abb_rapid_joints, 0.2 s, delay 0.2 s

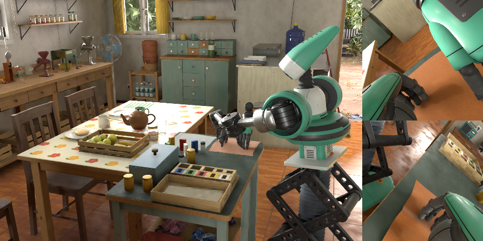R joints 69 59 -77 95 112 -70 -83, 434 -198 816, 1 0 -100, -31 95 0, 44, tips 15 18 125, 21 75 126, 4 81 126, -13 65 122, -28 67 109. L joints 75 -6 -77 42 84 -51 -34, 571 -167 816, 0 -2 -100, -29 96 -1, 48, tips 15 -9 125, 21 -73 127, 4 -70 126, -13 -66 122, -28 -64 109. Torso joints 241. Base. Camera -541 1618 1594, 60 -75 -29, -78 -62 -2
T_ROB_R: MoveAbsJ [68.5,59.1,-77.3,94.9,111.9,-70.5,-82.9], vmax, fine, tool0;
T_ROB_R: g_MoveTo 44.4;
T_ROB_R: Set_thumb [14.8,18.3,124.9];
T_ROB_R: Set_index [20.9,74.9,126.3];
T_ROB_R: Set_middle [3.8,80.5,125.6];
T_ROB_R: Set_ring [-12.7,64.6,122.0];
T_ROB_R: Set_little [-27.6,67.3,109.3];
T_ROB_L: MoveAbsJ [75.2,-6.4,-76.6,42.0,84.2,-50.9,-33.8], vmax, fine, tool0;
T_ROB_L: g_MoveTo 47.5;
T_ROB_L: Set_thumb [14.6,-8.9,124.6];
T_ROB_L: Set_index [21.3,-72.5,126.7];
T_ROB_L: Set_middle [3.8,-70.3,125.6];
T_ROB_L: Set_ring [-12.7,-66.3,121.8];
T_ROB_L: Set_little [-27.7,-64.4,108.8];
Set_torso [240.9];
Set_base [0.0,0.0,0.0];

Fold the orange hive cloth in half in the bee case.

T_ROB_R: MoveAbsJ [68.5,59.0,-77.5,94.6,111.6,-70.4,-82.9], vmax, fine, tool0;
T_ROB_R: g_MoveTo 26.5;
T_ROB_R: Set_thumb [14.7,27.6,124.5];
T_ROB_R: Set_index [20.9,73.0,125.7];
T_ROB_R: Set_middle [3.8,81.6,125.6];
T_ROB_R: Set_ring [-12.7,54.9,122.0];
T_ROB_R: Set_little [-27.7,59.2,109.3];
T_ROB_L: MoveAbsJ [75.2,-6.5,-76.7,41.6,84.2,-51.1,-34.1], vmax, fine, tool0;
T_ROB_L: g_MoveTo 40.4;
T_ROB_L: Set_thumb [15.1,-13.4,124.1];
T_ROB_L: Set_index [21.3,-68.2,125.4];
T_ROB_L: Set_middle [3.8,-63.0,125.7];
T_ROB_L: Set_ring [-12.7,-59.8,121.8];
T_ROB_L: Set_little [-27.8,-61.4,108.8];
Set_base [-0.1,0.1,0.0];
